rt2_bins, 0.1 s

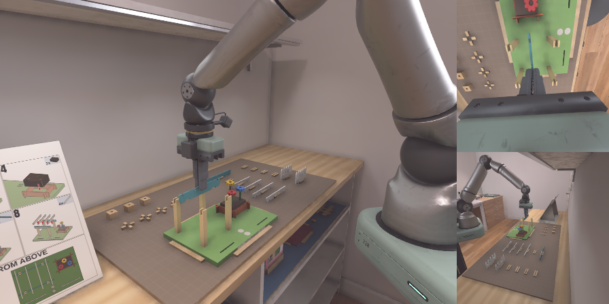R 490 -174 946, 0 0 -100, -67 74 0, 2. Base. Camera 521 447 1202, -15 -95 -27, -99 15 0

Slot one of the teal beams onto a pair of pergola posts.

0 124 131 127 128 128 128 254 128 128 128
